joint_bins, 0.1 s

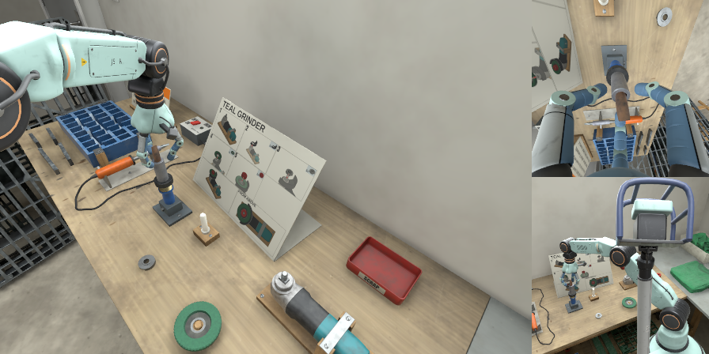R joints -32 41 59 2 75 -118, 499 348 213, -10 7 -99, -85 51 12, 48, tips 0 -30 147, 28 16 147, -29 16 146. Torso joints 249. Base. Camera 277 -270 664, 54 53 -66, 71 -70 1

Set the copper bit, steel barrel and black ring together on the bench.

126 125 132 123 124 132 47 128 128 128 128 128 128 128 128 128 128 128 128 128
